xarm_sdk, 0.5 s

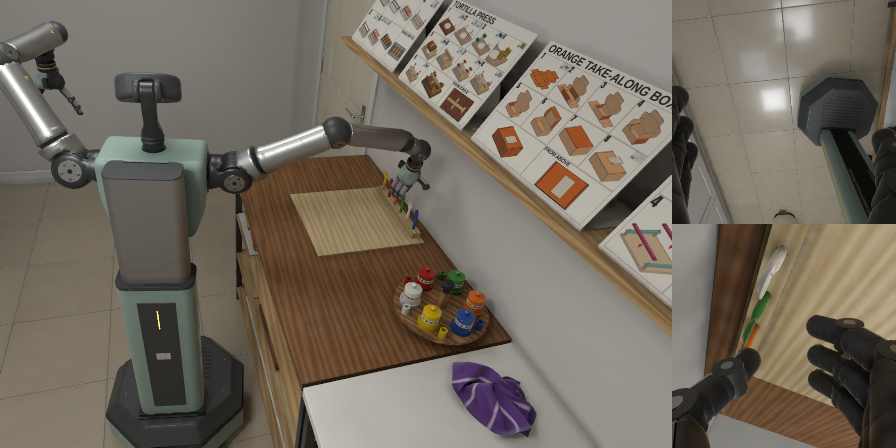R 234 -877 162, 33 -1 -95, -57 79 -20, 34, tips 0 -26 145, 23 25 146, 0 25 146, -23 25 146. L 490 413 319, 0 0 -100, 0 -100 0, 126, tips 0 76 145, 23 -74 147, 0 -74 147, -23 -74 147. Base. Camera -1278 -278 1104, 79 -18 -58, -14 -98 12
right.set_servo_cartesian([233.9, -877.1, 162.1, -167.8, 14.7, -140.9])
right.set_gripper_position(227)
right.move_thumb(0.0, -26.5, 145.0)
right.move_index(23.0, 24.7, 146.4)
right.move_middle(0.0, 24.9, 146.3)
right.move_ring(-23.0, 25.1, 146.4)
left.set_servo_cartesian([490.1, 412.6, 318.9, -180.0, 0.1, 0.0])
left.set_gripper_position(850)
left.move_thumb(0.0, 75.7, 144.9)
left.move_index(23.0, -74.1, 146.5)
left.move_middle(0.0, -74.1, 146.5)
left.move_ring(-23.0, -74.1, 146.5)
base.move(0.0, 0.0, 0.0)

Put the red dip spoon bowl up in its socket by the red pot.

right.set_servo_cartesian([292.3, -879.1, 161.9, -173.7, 21.4, -163.1])
right.set_gripper_position(229)
right.move_thumb(0.0, -26.6, 145.0)
right.move_index(23.0, 24.8, 146.4)
right.move_middle(0.0, 24.8, 146.3)
right.move_ring(-23.0, 25.2, 146.4)
left.set_servo_cartesian([490.0, 412.6, 318.9, -180.0, 0.1, 0.0])
